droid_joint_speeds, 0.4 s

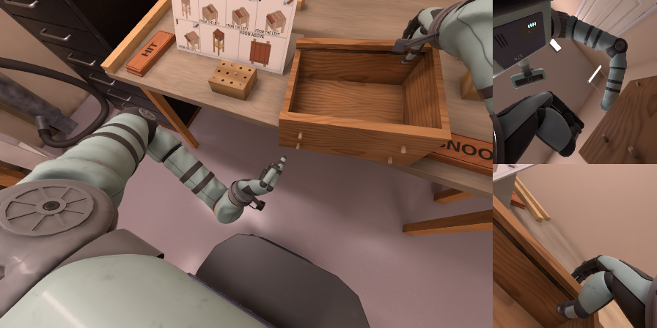R joints 76 30 -34 81 48 -83 62, 732 -69 829, 26 5 -97, 95 17 26, 44, tips 12 11 104, 18 68 105, 3 68 105. L joints 61 51 -110 118 -72 -118 123, 386 92 792, 93 -26 24, 34 45 -82, 0, tips 18 -37 68, 15 -40 104, 5 -37 62. Torso joints 107. Base. Head 27 50. Camera 222 35 1179, 29 29 -91, 43 -89 -15

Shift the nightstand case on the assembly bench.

[-0.05, 0.01, -0.01, -0.01, -0.04, 0.07, -0.03, 0.45, 0.000, 0.000, 0.000, 0.000, 0.000, 0.000, 0.000, 0.000, 0.000, 0.00, 0.00, 0.00, 0.00, 0.00, 0.00, 0.00, 1.00, 0.000, 0.000, 0.000, 0.000, 0.000, 0.000, 0.000, 0.000, 0.000, 0.000, 0.000, 0.000, 0.000, 0.00, 0.00]
